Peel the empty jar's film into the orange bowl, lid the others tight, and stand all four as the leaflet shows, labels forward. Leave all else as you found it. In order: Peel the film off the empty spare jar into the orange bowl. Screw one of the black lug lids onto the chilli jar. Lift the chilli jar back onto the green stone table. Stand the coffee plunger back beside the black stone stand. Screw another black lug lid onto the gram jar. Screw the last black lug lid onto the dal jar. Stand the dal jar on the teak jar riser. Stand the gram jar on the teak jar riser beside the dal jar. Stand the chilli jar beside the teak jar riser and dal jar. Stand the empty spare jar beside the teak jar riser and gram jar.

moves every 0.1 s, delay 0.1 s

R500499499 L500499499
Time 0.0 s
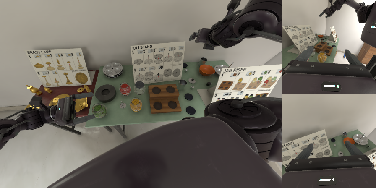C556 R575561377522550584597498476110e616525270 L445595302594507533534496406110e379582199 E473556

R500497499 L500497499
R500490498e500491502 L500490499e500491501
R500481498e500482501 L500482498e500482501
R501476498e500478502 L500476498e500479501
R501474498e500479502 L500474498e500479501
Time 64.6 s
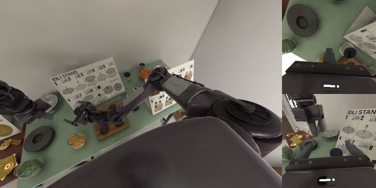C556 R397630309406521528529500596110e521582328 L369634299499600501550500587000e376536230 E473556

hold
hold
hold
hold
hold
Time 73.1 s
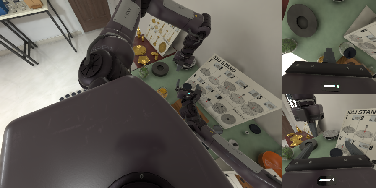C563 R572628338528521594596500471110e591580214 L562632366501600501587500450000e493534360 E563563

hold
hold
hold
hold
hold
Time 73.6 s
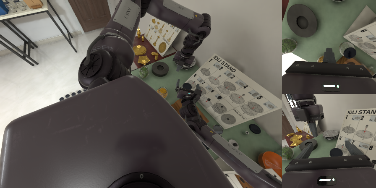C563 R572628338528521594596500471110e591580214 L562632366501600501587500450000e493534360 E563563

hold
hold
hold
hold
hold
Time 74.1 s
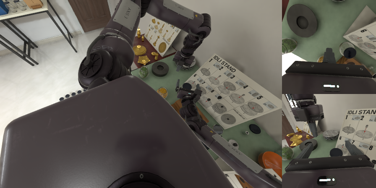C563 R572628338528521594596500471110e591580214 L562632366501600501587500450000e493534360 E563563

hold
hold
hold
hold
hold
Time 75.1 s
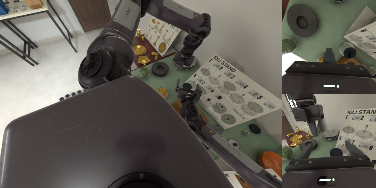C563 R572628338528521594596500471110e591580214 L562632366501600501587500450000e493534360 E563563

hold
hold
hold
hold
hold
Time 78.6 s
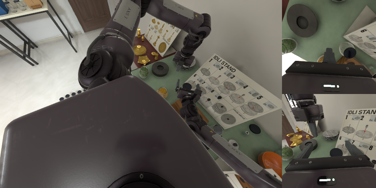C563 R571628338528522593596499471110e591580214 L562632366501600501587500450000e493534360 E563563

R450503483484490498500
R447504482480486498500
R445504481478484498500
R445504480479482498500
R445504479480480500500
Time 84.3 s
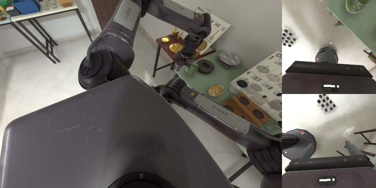C563 R504641315474591533533476591110e581563243 L563632366501600501587500450000e497534360 E563563

B443523502
B446522502
B450520501
B455518500
B460517501
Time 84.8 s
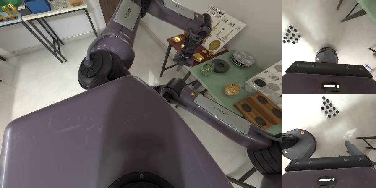C563 R505641315474591533533476591110e580563243 L563632366501600501587500450000e497534360 E563563

B465515501
B470512501
B476509500
B482507500
B489505500
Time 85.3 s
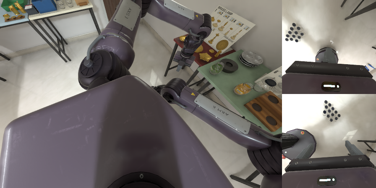C563 R505641315474591533533476591110e579563243 L563632366501600501587500450000e496534360 E563563

B495502500
hold
hold
hold
hold
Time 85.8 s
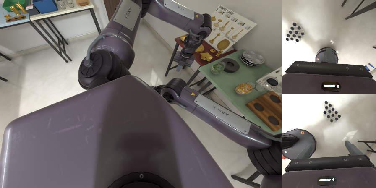C563 R504641315474591533533476591110e576563243 L562633366501600501587500450000e493534359 E563563

hold
hold
hold
hold
E495499
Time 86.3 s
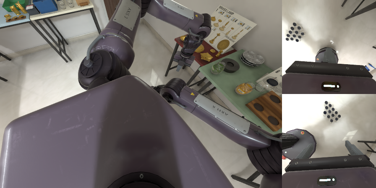C563 R504641315474591533533476591110e577563243 L562632366501600501587500450000e493534360 E563563

E476494
E445485
E411476
E384469
E369466
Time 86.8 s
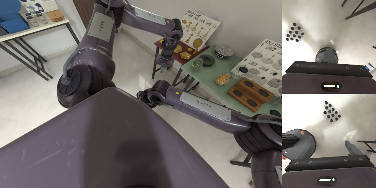C559 R484642312466591526508476597110e572564262 L527633378501600501597500474000e462535353 E548559

E369466
E383470
R500499498 E411476
E446486
hold
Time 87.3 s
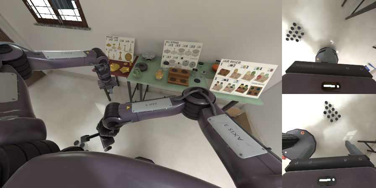C550 R441644287458591501449476583110e543567299 L438636365500600501593500536000e400537307 E512550

hold
hold
hold
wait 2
R513498507500506502500 L512499495499511501540
R526496515500512503500 L524500492499522502540
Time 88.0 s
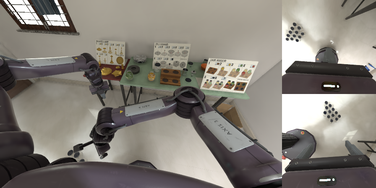C549 R438645283458591498445476580110e539567301 L430636361500600501591500541000e396538301 E509549

R538494522500516505500 L532500492498526502540
R545493527501519506500 L533500491498528502540
R547493528501521506500 L532500491498529502540
R545493527500521505500 L530500491498529502540
R545493528500521505500 L530501490498529502540e522502513
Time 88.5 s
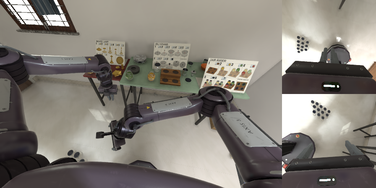C549 R458642296451586514475471593110e564568302 L446637357496600499600504493018e404535307 E509549

R546494528500521506500 L530501490498528502540
R547494528500521506500 L531500491498528502540
R548493528501521505500 L532500491498529502540
R548493528501521505500 L532500491498529502534
R548493528500521506500 L531500492498528502500
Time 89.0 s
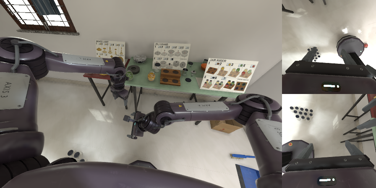C549 R484638313452581534517471594110e592568292 L462637353491600498580506440090e417534313 E509549

R548493526500521506500 L531500492498528502500
R549494524501521506460 L531501491498529502500
R551494520501521505460 L531501491498529502500
R553494516500521505460 L531500492498528502500
R553494512500520505500 L531500492498528501500e534495501
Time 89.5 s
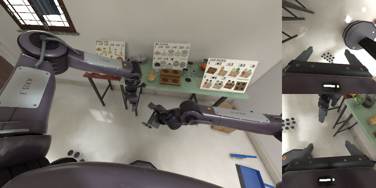C549 R512635327461576552557475579110e612566275 L480638349486599501535506407110e433532317 E509549

R554494510501520505460 L531501492498529501500
R554494509501520505460 L530500492498529502500
R554494508500519506465 L529500492498527502500
R554494508500519505500 L524501494498523501500
R554495508500520505500 L517501495499517501500
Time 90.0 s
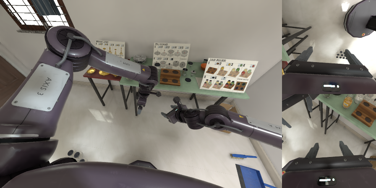C549 R539632333474573564582482554070e625562252 L495639346484599504486502401110e450529316 E509549

R553495509501520505500 L508500497500509500500
R554495508501520505500
R554494508500520505500
R554494508500520505500
R552495507500519505500
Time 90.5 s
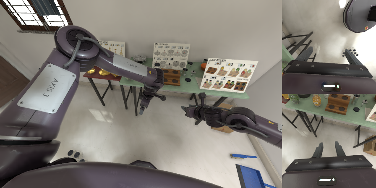C549 R573629339495571571599493515039e628558236 L502639344484598506465500406110e455529316 E509549

R548495506500517504500
R535496504500513503500
R522497502500509502500
R510498500
hold
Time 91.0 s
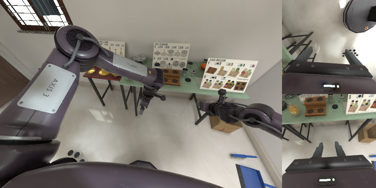C549 R596627343509571570599501487039e628556231 L502639344484598506465500406110e454529316 E509549

hold
L499499499
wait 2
R498499499 L498499500
R497499500 L497499500
hold
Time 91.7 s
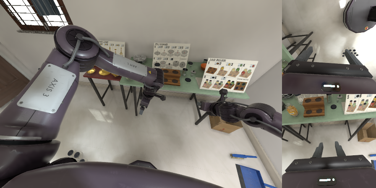C549 R596627343509571570599500486039e629556231 L502639344484598506465500406110e454529316 E509549

hold
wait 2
B499500496
B497499490
B494498483
B492497476
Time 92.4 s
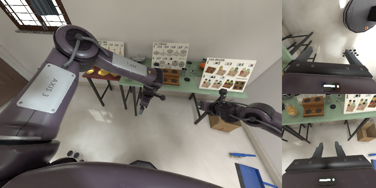C549 R596627343510571570599500486039e629556231 L502639344484599506465500406110e455529315 E509549

B490496468
B488496461
B485495456
B484495450
R498498498 B482494444
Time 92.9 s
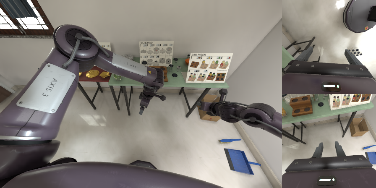C549 R596627343510571570599500486039e629556230 L502639344484599506465500406110e454529315 E509549

B480494439
B479494435
B478493431
L498499499500500500500 B476493427
B475493424
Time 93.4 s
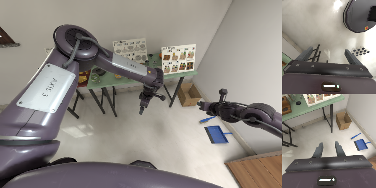C549 R596627342510571570599500486039e629556231 L501639344484599506465500406110e454529315 E509549

B475493422
B474492420
B474492419
B474492418
B474493419
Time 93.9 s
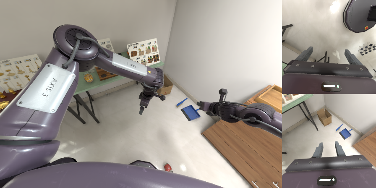C549 R596627343509571570599500486039e628556231 L501639344484598506465500406110e454529315 E509549

B474493420
B474492421
B475492423
B476493426
B477493429
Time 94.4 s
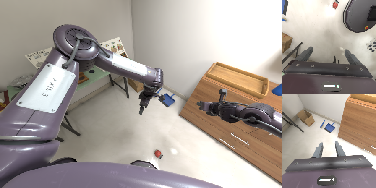C549 R596627343509571570599500486039e628556231 L501639344484598506465500406110e454529316 E509549

B478494433
B480494437
B481494443
B483494448
B485495454
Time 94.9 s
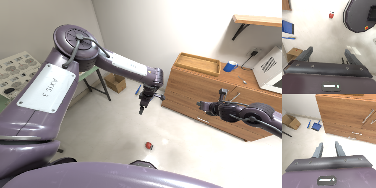C549 R596627343509571570599500486039e628557231 L501639345484598506465500406110e454529316 E509549

B487496460
B489497466
B492497473
B494498480
B496499487
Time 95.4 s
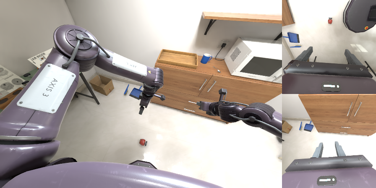C549 R596627343509571570599500486039e628557232 L501639345484598506465500406110e454529316 E509549

hold
hold
hold
hold
hold
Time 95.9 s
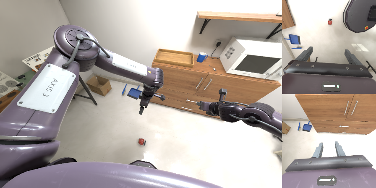C549 R596627343509571570599500486039e629557231 L501639344484598506465500406110e454529316 E509549

hold
R499500499 L499501499
R498503500e500505503 L498504499e502506500
R498507500e500509503 L498507499e502509500
R499509499e500512502 L499509500e502512500
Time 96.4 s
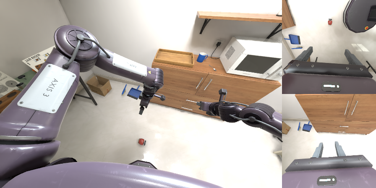C549 R596627343509571570599500486039e629557231 L501639344484598506465500406110e454530316 E509549

R499512499e500514502 L499512500e502515500
R499515499e500517502 L499516498e502518500
R499518499e500519502 L499518498e502520500
R499521499e500521502 L499521499e503523500
R499523499e500523503 L499524500e503525501
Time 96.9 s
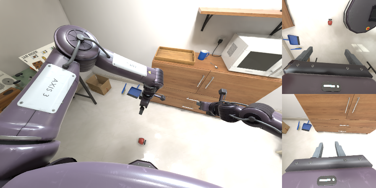C549 R596628343509571570599500486039e629557231 L501639344484598506465500406110e454529316 E509549

R499523499e500522503 L499524499e503524501
R499520499e500520502 L498520499e502522500
R499518499e500521502 L498519499e501522500
R499520499e500522502 L499520499e502523500
R499520499e500522502 L499520499e502523500
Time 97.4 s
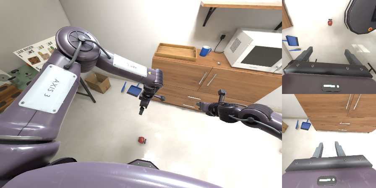C549 R596629343510571570599500486039e629557231 L501640344484598506465500406110e455530316 E509549

R499521500e500523502 L499521499e502523500
R499521499e500522502 L499522499e502523500
R499521499e500522502 L499522499e502523500
R499518499e500522502 L499519499e502522500
R499519499e500522502 L499519499e502522500
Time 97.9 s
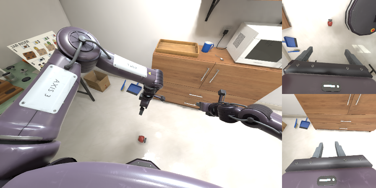C549 R596629343509571570599500486039e629557232 L501641344484598506465500406110e455530316 E509549

R499521499e500522502 L499521499e502523501
R499519499e500519502 L499519500e502521501
R499515499e500517502 L499515500e502518500
R499515499e500518502 L499516499e501518500
R499516499e500518502 L499516499e501519500
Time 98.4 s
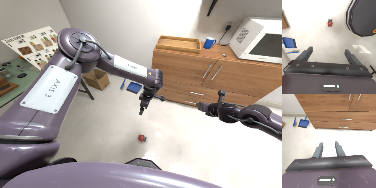C549 R596629343510571570599500486039e629557232 L501641344484598506465500406110e455531316 E509549

R499517499e500519502 L499517499e502519500
R499517500e500519502 L499518499e502519500
R499517499e500518502 L499517499e502519500
R499516499e500518502 L499517500e502519500
R499517499e500519502 L499517499e502520500
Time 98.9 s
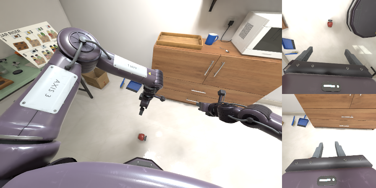C549 R596629343509571570599500486039e629557232 L501641344484598506465500406110e455531316 E509549

R499518499e500520502 L499518499e501520500
R499518500e500520502 L499518500e501520500
R499517500e500519502 L499518500e502520500
R500517499e500519502 L499518499e502520500
R499518499e500520502 L499519499e501521500
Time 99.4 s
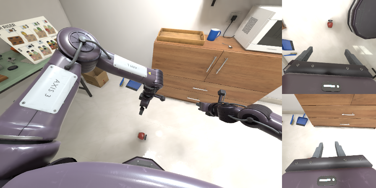C549 R596629343510571570599500486039e629557232 L501641345484598506465500406110e455530316 E509549

R499519499e500521502 L499519499e501522500
R499520499e500522502 L499519499e501522500
R499520500e500523502 L499521499e502523500
R499521500e500522502 L499522499e502523500
R500519499e500521501 L499520499e502522500
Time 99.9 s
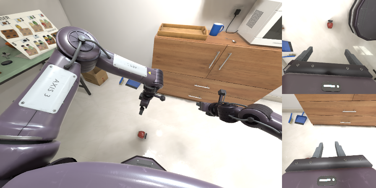C549 R596629343509571570599500486039e629557232 L501640345484598506465500406110e455530316 E509549

R500519499e500521501 L499520500e502522500
R499519499e500522502 L499519499e502522500
R499520500e500522502 L499520499e501523500
R499521500e500523502 L500521500e501524501
R499519499e500521502 L500520500e502522501
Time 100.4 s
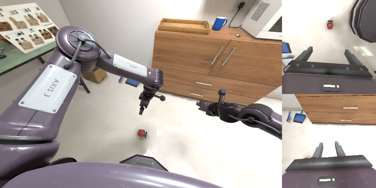C549 R596628343509571570599500486039e629557232 L501640345484598506465500406110e455530316 E509549

R499517499e500519501 L499517499e502519500
R500514499e500518501 L499515499e501517499
R500513499e500518501 L499512499e500516499
R499508500e500514501 L499509499e501513500
R499506499e500508502 L500506500e502508500
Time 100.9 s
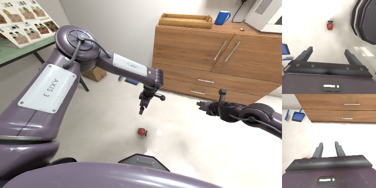C549 R596627343510571570599500486039e629557232 L501639345484598506465500406110e455529316 E509549

Le502505500
hold
hold
L499500499
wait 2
R499501499 L499501499
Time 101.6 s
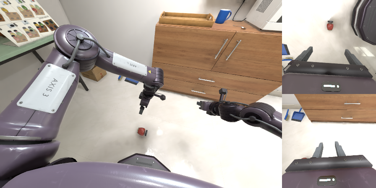C549 R596627343510571570599500486039e629557232 L502639345484598506465500406110e455529316 E509549

R499503499e500504502 L499504499e502505500
R499507500e500508502 L499507500e502509500
R499510500e500512502 L500510500e501513500
R500513499e500515501 L500514499e501516500
R500516499e500518501 L499517499e501519500
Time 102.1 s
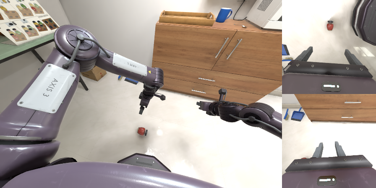C549 R596627343509571570599500486039e629557232 L502639345484598506465500406110e455529316 E509549

R499519499e500521502 L499519500e501521500
R499522500e500523502 L499523500e502524501
R499525500e500522503 L499526499e503525501
R500524499e500522502 L500524499e502524501
R500519500e500521501 L499520500e501522500
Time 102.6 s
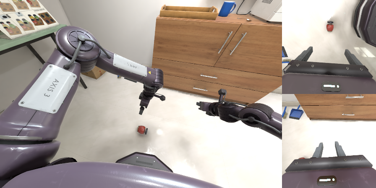C549 R596629343509571570599500486039e629557232 L501640345484598506465500406110e455530316 E509549

R499520499e500521502 L499519500e501522500
R499521500e500522502 L499522499e501523500
R499521500e500523501 L499522499e501524500
R500520499e500523501 L500521500e501523500
R500521499e500522501 L500520500e501523500
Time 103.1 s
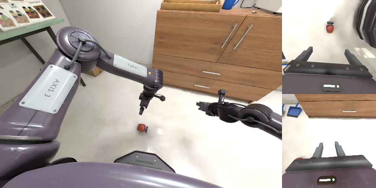C549 R596629343510571570599500486039e629557232 L501641345484598506465500406110e455530316 E509549

R500521500e500522501 L499521500e501523500
R499521500e500523502 L499521500e501523500
R499521499e500523502 L500522499e502523500
R499521500e500522501 L500522499e502524500
R500520500e500522501 L499520500e501523500
